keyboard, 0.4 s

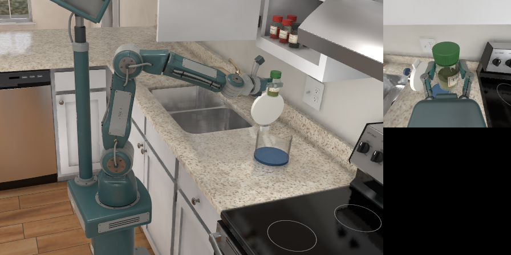R 342 557 1596, 84 7 53, 54 -1 -84, 44. Camera 930, 3 43 90, 100 -6 0

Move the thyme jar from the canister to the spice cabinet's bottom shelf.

> d7 r96 w8 e3 x9
